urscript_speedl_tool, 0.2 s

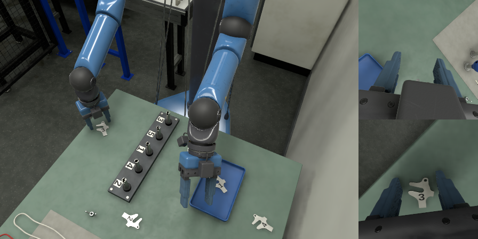R -292 852 592, 0 100 0, 86 0 51, 57. L 46 700 245, -7 72 -69, -94 -28 -19, 57. Base. Camera 869, 0 82 58, 100 0 0

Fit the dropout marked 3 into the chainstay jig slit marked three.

speedl(in_tool([0.001, 0.001, 0.021, -0.02, 0.01, 0.00]), a=5) # right
rq_move(100) # right
speedl(in_tool([0.000, 0.000, 0.000, 0.00, 0.00, 0.00]), a=5) # left
rq_move(102) # left
set_base([0.000, 0.000, 0.00])
